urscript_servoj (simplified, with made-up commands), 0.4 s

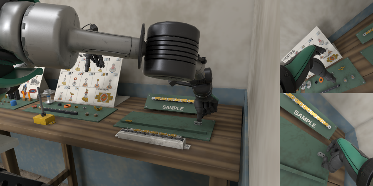R joints 71 67 -85 73 77 -35 14, 580 -464 24, -1 0 -100, 100 -4 -1, 8, tips 18 31 106, 18 63 108, 6 44 74, -10 40 66, -22 39 60. L joints 58 3 -34 88 12 -100 34, 589 24 223, 0 0 -100, -100 0 0, 96, tips 15 12 123, 21 -106 124, 4 -106 125, -13 -107 122, -28 -104 102. Torso joints 284. Base. Camera -210 -598 370, 86 43 -28, 43 -90 -6
right: servoj([1.2374, 1.1642, -1.4797, 1.2665, 1.3443, -0.6189, 0.2462])
right: rq_move(235)
right: set_thumb([0.018, 0.031, 0.106])
right: set_index([0.018, 0.063, 0.108])
right: set_middle([0.006, 0.044, 0.074])
right: set_ring([-0.010, 0.040, 0.066])
right: set_little([-0.022, 0.039, 0.060])
left: servoj([1.0172, 0.0524, -0.5933, 1.5403, 0.2047, -1.7494, 0.6013])
left: rq_move(0)
left: set_thumb([0.015, 0.012, 0.123])
left: set_index([0.021, -0.106, 0.124])
left: set_middle([0.004, -0.106, 0.125])
left: set_ring([-0.013, -0.107, 0.122])
left: set_little([-0.028, -0.104, 0.102])
set_torso([0.284])
set_base([0.000, 0.000, 0.0000])

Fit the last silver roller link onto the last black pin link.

right: servoj([1.2240, 1.1608, -1.4700, 1.2499, 1.4102, -0.6019, 0.1385])
set_base([0.000, 0.000, -0.0001])
